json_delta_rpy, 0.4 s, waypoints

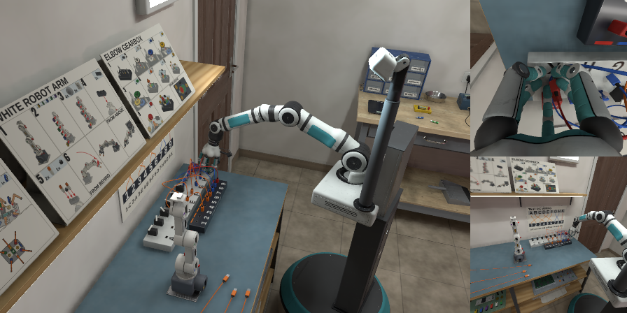R 782 164 61, 12 19 -98, 52 83 22, 27, tips 0 -21 147, 19 -6 146, 14 16 147, -14 16 147, -19 -6 147. Base. Camera -298 1647 1289, 44 -72 -53, -84 -55 5

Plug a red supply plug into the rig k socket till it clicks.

{"arm": {"position": {"x": -2.5, "y": -4.1, "z": -0.1}, "rotation": {"roll": 0.0, "pitch": -0.1, "yaw": 0.0}, "grip": 0.25, "thumb": {"thumb_x": 0.0, "thumb_y": -6.8, "thumb_z": 0.0}, "index": {"index_x": 7.5, "index_y": -2.7, "index_z": -0.2}, "middle": {"middle_x": 1.2, "middle_y": 9.0, "middle_z": -0.6}, "ring": {"ring_x": -0.9, "ring_y": 9.2, "ring_z": -0.9}, "little": {"little_x": -7.0, "little_y": -2.7, "little_z": -0.1}}}
